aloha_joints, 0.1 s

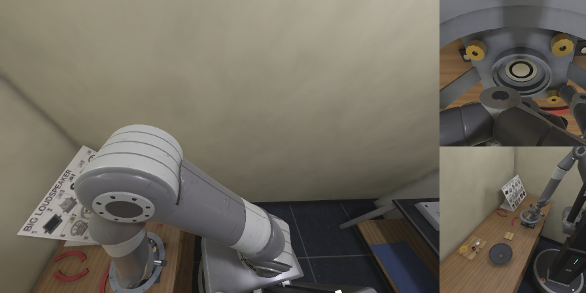R joints -67 32 19 135 -118 22 26, 140 466 74, 18 35 -92, -94 34 -5, 16, tips 0 30 124, 30 -53 61, 0 69 182, -30 -55 58. Torso joints 818. Base. Camera 16 142 864, 64 -13 -75, -20 -98 0
[-1.178, 0.555, 0.332, 2.348, -2.066, 0.378, 0.459, 0.10, 0.000, 0.030, 0.124, 0.030, -0.053, 0.061, 0.000, 0.069, 0.182, -0.030, -0.055, 0.058, 0.818, 0.000, 0.000, 0.000]

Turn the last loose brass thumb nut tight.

[-1.155, 0.575, 0.336, 2.340, -2.110, 0.385, 0.478, 0.10, 0.000, 0.030, 0.123, 0.030, -0.052, 0.060, 0.000, 0.069, 0.182, -0.030, -0.054, 0.058, 0.818, 0.000, 0.000, -0.001]
